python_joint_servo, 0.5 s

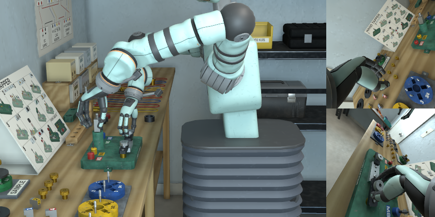R joints 89 42 -88 125 67 -59 67, 359 34 65, 0 -2 -100, 45 89 -1, 32, tips 13 17 105, 20 62 106, 5 62 106. L joints 38 129 -46 114 148 -39 -18, 397 451 217, 0 0 -100, -94 34 0, 19, tips 13 -23 105, 20 -55 105, 5 -55 105. Torso joints 254. Base. Camera 134 1800 617, 6 -96 -26, -100 -6 -1
right.servo_j([1.546, 0.735, -1.535, 2.174, 1.171, -1.029, 1.176])
right.gripper.move(0.032)
right.move_thumb(0.013, 0.017, 0.105)
right.move_index(0.020, 0.062, 0.106)
right.move_middle(0.005, 0.062, 0.106)
left.servo_j([0.659, 2.257, -0.811, 1.993, 2.587, -0.688, -0.306])
left.gripper.move(0.019)
left.move_thumb(0.013, -0.023, 0.105)
left.move_index(0.020, -0.055, 0.105)
left.move_middle(0.005, -0.055, 0.105)
torso.move(0.254)
base.move(0.000, 0.000, 0.000)

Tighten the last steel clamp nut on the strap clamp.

right.servo_j([1.519, 0.686, -1.454, 1.836, 2.170, -1.000, -0.496])
right.gripper.move(0.033)
right.move_thumb(0.013, 0.016, 0.105)
right.move_index(0.020, 0.062, 0.105)
right.move_middle(0.005, 0.062, 0.105)
left.servo_j([0.658, 2.258, -0.810, 1.994, 2.588, -0.689, -0.305])
left.move_middle(0.005, -0.056, 0.105)
